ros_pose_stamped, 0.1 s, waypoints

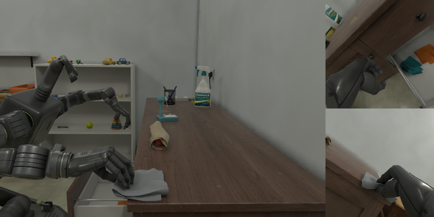R 640 -633 818, 74 4 -67, 67 4 74, 0, tips 15 38 125, 22 52 126, 4 53 126, -13 47 122, -28 49 109. L 504 356 692, -10 -1 -99, -99 0 10, 22, tips 15 -28 124, 21 -66 125, 4 -66 125, -12 -66 122, -28 -67 110. Base. Camera 706 -1235 1108, 3 98 -18, 100 -3 1
right_pose: {position: {x: 0.6404, y: -0.6325, z: 0.8179}, orientation: {x: 0.629, y: 0.665, z: 0.293, w: 0.277}}
right_gripper: {position: 0.0000}
right_thumb: {thumb_x: 0.0150, thumb_y: 0.0380, thumb_z: 0.1253}
right_index: {index_x: 0.0217, index_y: 0.0517, index_z: 0.1261}
right_middle: {middle_x: 0.0044, middle_y: 0.0530, middle_z: 0.1259}
right_ring: {ring_x: -0.0128, ring_y: 0.0470, ring_z: 0.1221}
right_little: {little_x: -0.0276, little_y: 0.0491, little_z: 0.1090}
left_pose: {position: {x: 0.5039, y: 0.3555, z: 0.6923}, orientation: {x: 0.705, y: -0.707, z: -0.035, w: 0.039}}
left_gripper: {position: 0.0223}
left_thumb: {thumb_x: 0.0152, thumb_y: -0.0284, thumb_z: 0.1240}
left_index: {index_x: 0.0209, index_y: -0.0657, index_z: 0.1249}
left_middle: {middle_x: 0.0041, middle_y: -0.0658, middle_z: 0.1250}
left_ring: {ring_x: -0.0124, ring_y: -0.0659, ring_z: 0.1216}
left_little: {little_x: -0.0277, little_y: -0.0674, little_z: 0.1095}
base: {forward: 0.0000, left: 0.0000, turn_left: 0.000}

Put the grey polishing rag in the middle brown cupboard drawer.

right_pose: {position: {x: 0.6452, y: -0.6323, z: 0.8361}, orientation: {x: 0.629, y: 0.664, z: 0.293, w: 0.279}}
right_thumb: {thumb_x: 0.0176, thumb_y: 0.0624, thumb_z: 0.1156}
right_index: {index_x: 0.0199, index_y: 0.0399, index_z: 0.1205}
right_middle: {middle_x: 0.0047, middle_y: 0.0457, middle_z: 0.1223}
right_ring: {ring_x: -0.0127, ring_y: 0.0473, ring_z: 0.1220}
right_little: {little_x: -0.0275, little_y: 0.0501, little_z: 0.1089}
left_pose: {position: {x: 0.5040, y: 0.3563, z: 0.6919}, orientation: {x: 0.705, y: -0.707, z: -0.034, w: 0.039}}
left_thumb: {thumb_x: 0.0152, thumb_y: -0.0285, thumb_z: 0.1240}
left_index: {index_x: 0.0211, index_y: -0.0654, index_z: 0.1250}
left_middle: {middle_x: 0.0041, middle_y: -0.0659, middle_z: 0.1250}
left_ring: {ring_x: -0.0122, ring_y: -0.0662, ring_z: 0.1214}
left_little: {little_x: -0.0276, little_y: -0.0671, little_z: 0.1095}
base: {forward: 0.0000, left: 0.0002, turn_left: 0.000}
